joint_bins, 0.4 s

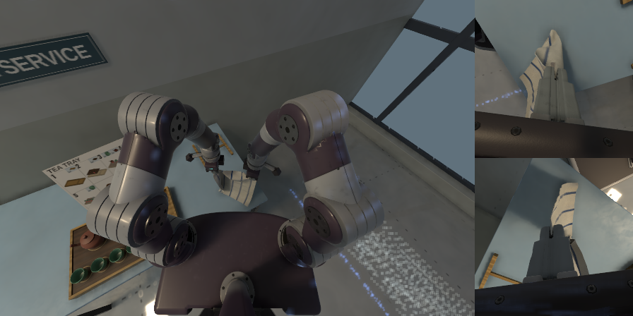R joints -23 10 35 114 0 20 -50, 334 -70 258, 2 1 -100, -96 29 -1, 2. L joints -16 8 39 107 -1 25 -76, 364 102 264, 1 0 -100, 100 -5 1, 2. Torso joints 854. Base. Head 0 57. Camera 12 0 916, 54 0 -84, 0 -100 0

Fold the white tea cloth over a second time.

139 76 119 173 127 143 74 6 94 79 123 172 129 137 169 0 128 128 128 128 128 128
